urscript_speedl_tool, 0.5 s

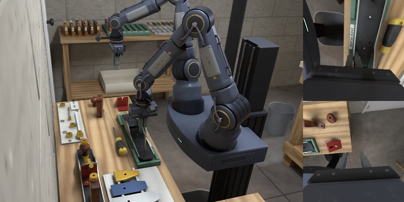R -146 580 1456, 0 100 0, -30 0 95, 40. L 2 713 1081, 2 100 -2, -95 1 -31, 4. Base. Camera 1612, 3 47 88, 100 -6 0

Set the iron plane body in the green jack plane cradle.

speedl(in_tool([0.000, 0.000, 0.000, 0.00, 0.00, 0.00]), a=5) # right
rq_move(162) # right
speedl(in_tool([-0.001, -0.002, 0.018, 0.00, 0.00, 0.00]), a=5) # left
rq_move(255) # left
set_base([0.000, 0.000, 0.000])
